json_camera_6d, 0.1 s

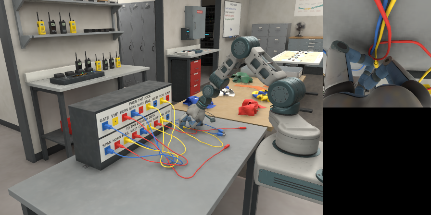R 137 115 1436, -46 76 46, -84 -21 -50, 34, tips 0 -25 127, -23 0 98, 0 29 157, -28 0 158. Base. Camera 571, -2 -95 -31
{"arm": {"position": [0.137, 0.115, 1.436], "rotation": [0.283, 0.617, -0.734, -0.842, -0.207, -0.498], "gripper": 0.034, "thumb": [0.000, -0.025, 0.127], "index": [-0.023, 0.000, 0.098], "middle": [0.000, 0.029, 0.157], "ring": [-0.028, 0.000, 0.158]}, "base": [0.000, 0.000, 0.000]}

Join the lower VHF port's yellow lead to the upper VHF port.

{"arm": {"position": [0.138, 0.115, 1.436], "rotation": [0.284, 0.617, -0.734, -0.842, -0.206, -0.499], "gripper": 0.028, "thumb": [0.000, -0.025, 0.127], "index": [-0.023, 0.000, 0.098], "middle": [0.000, 0.018, 0.157], "ring": [-0.018, 0.000, 0.158]}, "base": [0.000, 0.000, 0.000]}
